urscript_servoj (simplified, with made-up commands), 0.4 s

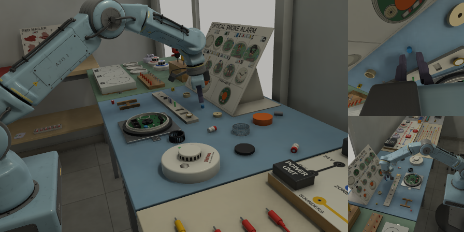R joints -17 53 4 65 -27 68 27, 697 197 40, 10 -4 -99, -39 -92 0, 20. Torso joints 439. Base. Camera 301 -716 384, 28 88 -38, 94 -33 -9
servoj([-0.2892, 0.9196, 0.0665, 1.1321, -0.4765, 1.1915, 0.4728])
rq_move(184)
set_torso([0.439])
set_base([0.000, 0.000, 0.0000])

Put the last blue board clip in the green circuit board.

servoj([-0.2854, 0.9361, 0.0663, 1.1530, -0.4655, 1.1474, 0.4894])
